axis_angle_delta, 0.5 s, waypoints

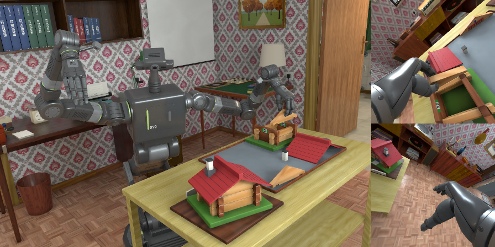R 432 -373 1208, 0 0 -100, 100 0 0, 96, tips 15 -12 123, 21 106 124, 4 106 125, -13 107 122, -28 104 102. L 367 566 970, 1 0 -100, -97 -25 -1, 13, tips 15 -32 124, 23 -60 126, 7 -60 125, -10 -42 56, -22 -42 51. Base. Camera 1613 -444 1445, -89 34 -31, 38 92 -7

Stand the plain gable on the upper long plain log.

right position: 0.0 0.0 0.0
left position: -0.2 0.0 -1.1; rotation: 0.02 0.50 -0.87 1.2; gripper: 0.0; thumb: 0.2 -1.5 -0.5; index: -0.1 0.8 -0.3; middle: -0.1 0.7 -0.3; ring: 0.0 0.0 0.0; little: 0.1 0.1 0.1
base: 0.0 0.0 0.0
